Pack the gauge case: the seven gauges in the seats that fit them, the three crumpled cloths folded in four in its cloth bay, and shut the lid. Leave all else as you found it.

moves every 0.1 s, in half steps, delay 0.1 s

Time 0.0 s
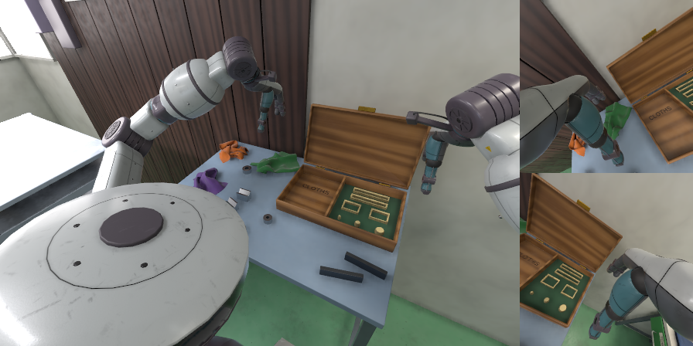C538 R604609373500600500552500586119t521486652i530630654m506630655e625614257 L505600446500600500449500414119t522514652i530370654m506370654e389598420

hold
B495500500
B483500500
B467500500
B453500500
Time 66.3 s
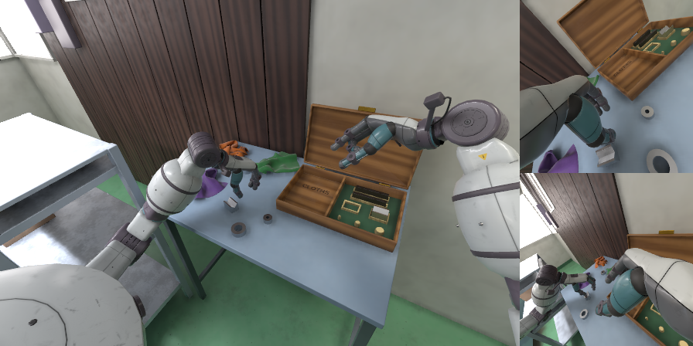C538 R548594377421561499499500600065t521508656i523612657m506574640e598628257 L479655417500600500428500431044t521474653i530410655m506410654e376675376

Rm501535505
Rm500519500
Rm500511500
Rt500505501i500497501m500498500 Lt501500500i500499500m500499500
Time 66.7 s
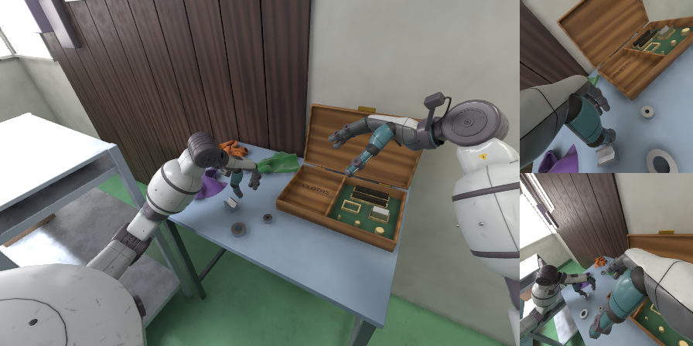C538 R548594377421561499499500600119t521486652i530629653m506626654e598628257 L479655417500600500428500431044t521474653i530410655m506410654e376675376

R494506503499500496500t500510501i500491501m500490500 L498500500t501504500i500496500m500495500
R487512506501500492500t500512501i500488501m500488500 L494500501
R475522510500502488500t500511500i500488500m500489500 L488500502
R466532515500502484500t500511500i500490500m500489500 L482502504
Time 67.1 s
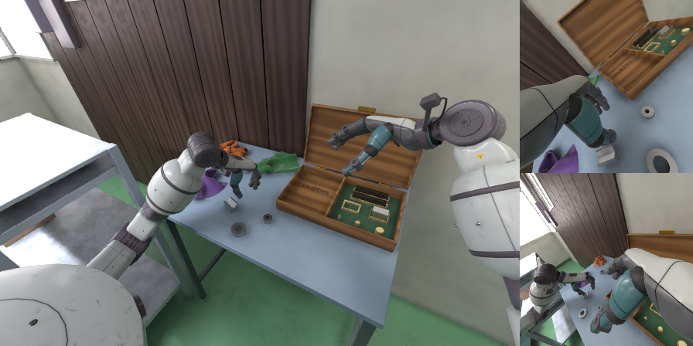C538 R547595377423563499499500600104t521496653i530620654m506619654e598628258 L478655417500600500428500431050t522477653i530407655m506407654e376675376

R460536518499502480500t500511500i500490500m500489500 L480502505500502500500
R460536518499502480500t500511500i500489500m500489500 L480502505
R460538516499504480500t500511500i500489500m500489500 L480500503
R462538515499504480500t500511500i500489500m500489500 L480500503
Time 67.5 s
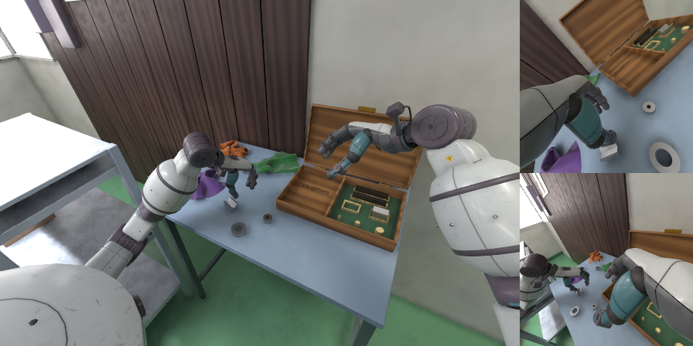C538 R540603380431573500501501600077t521509653i530607654m506605654e597627260 L475656418500600500427500432052t522478653i530406655m506406654e373675375

R460538516499502480500t500509500i500495500m500495500 L482500502
R460538518499502480500t500503500i500495500m500496500 L480500503500502500500
R458538518499502480500t500502500i500496500 L480502503
R460536518499502480500t500499500i500499500m500499500 L480502505
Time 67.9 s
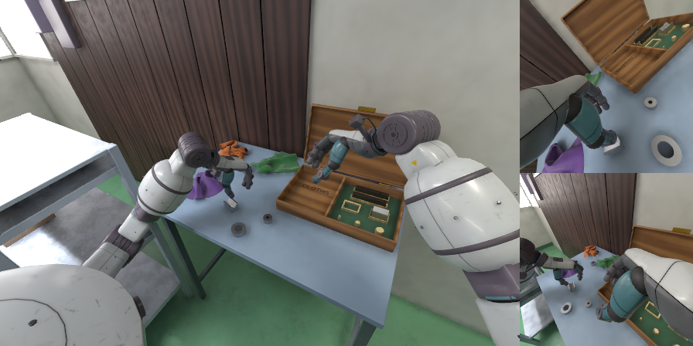C538 R532611384442582501503501600056t521520653i529597654m506596654e596626263 L471656418500600500427500432052t522478653i530406655m506406654e369675375

R460538518499504480500t501507500i500496500m500497500 L482500502
R460540518499504478500t500501500i500499500m500499500e491482521 L482500502
R460538516499502478500t500503500i500498500m500499500 L482500502500502500500
R460536516499502480500t500499500i500501500m500501500 L480502505
